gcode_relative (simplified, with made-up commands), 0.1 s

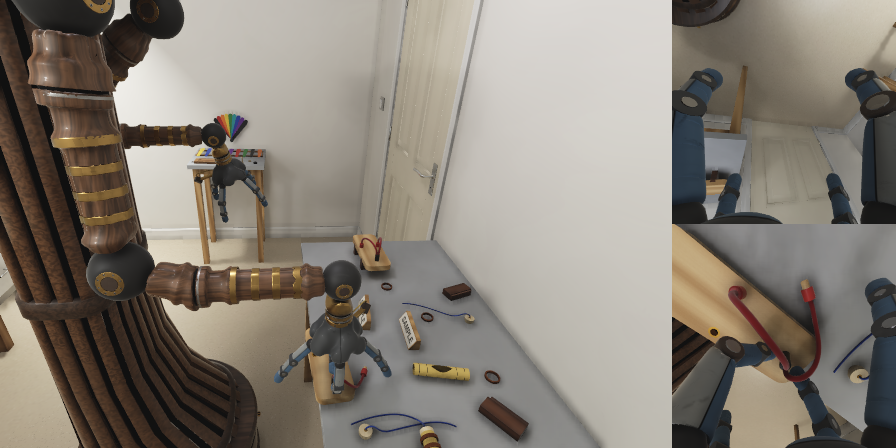R 511 -318 45, 1 0 -100, -4 -100 0, 29, tips 0 -24 179, 129 0 170, 0 24 178, -132 0 169. L 239 424 190, 23 26 -94, -87 48 -8, 195, tips 0 110 179, 110 0 179, 0 -110 179, -110 0 179. Base. Camera 380 -902 757, 16 88 -45, 99 -15 6

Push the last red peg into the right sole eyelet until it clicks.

T1 G91 G1 X-0.1 Y0.3 Z0.8 A0.0 B0.0 C0.0 S31.7
T1 M100 (index) 3.9 0.0 -2.9
T1 M100 (ring) -1.7 0.0 -2.0
